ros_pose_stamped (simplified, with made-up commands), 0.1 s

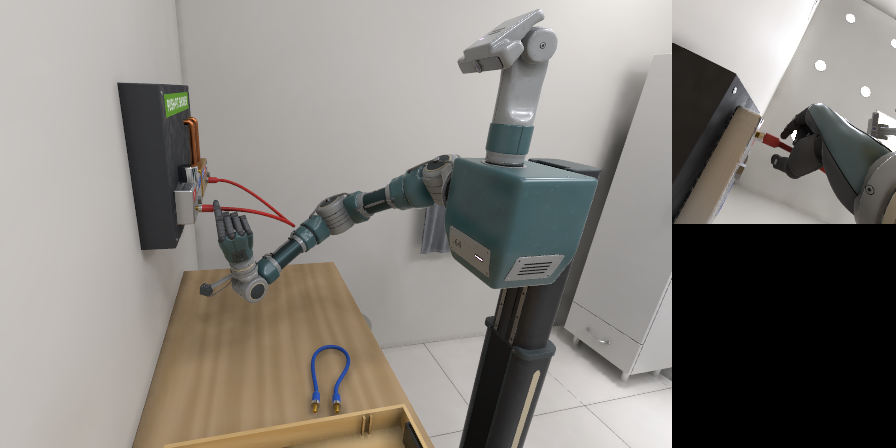R 595 -254 369, 27 -48 84, 0 87 49, 17, tips 15 25 124, 15 69 125, 7 44 71, -10 40 65, -22 39 58. Base. Camera 538 575 635, -25 -90 -34, -97 25 6
pose: {position: {x: 0.5945, y: -0.2545, z: 0.3687}, orientation: {x: 0.253, y: 0.133, z: 0.037, w: 0.958}}
gripper: {position: 0.0166}
thumb: {thumb_x: 0.0151, thumb_y: 0.0247, thumb_z: 0.1243}
index: {index_x: 0.0150, index_y: 0.0686, index_z: 0.1251}
middle: {middle_x: 0.0067, middle_y: 0.0441, middle_z: 0.0708}
ring: {ring_x: -0.0102, ring_y: 0.0401, ring_z: 0.0651}
little: {little_x: -0.0219, little_y: 0.0393, little_z: 0.0580}
base: {forward: 0.0000, left: 0.0000, turn_left: 0.000}

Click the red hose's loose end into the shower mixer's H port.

pose: {position: {x: 0.5947, y: -0.2549, z: 0.3686}, orientation: {x: 0.254, y: 0.133, z: 0.037, w: 0.957}}
gripper: {position: 0.0139}
thumb: {thumb_x: 0.0151, thumb_y: 0.0260, thumb_z: 0.1240}
index: {index_x: 0.0152, index_y: 0.0674, index_z: 0.1251}
middle: {middle_x: 0.0057, middle_y: 0.0441, middle_z: 0.0728}
ring: {ring_x: -0.0103, ring_y: 0.0404, ring_z: 0.0661}
little: {little_x: -0.0218, little_y: 0.0396, little_z: 0.0581}
base: {forward: 0.0001, left: -0.0001, turn_left: 0.000}
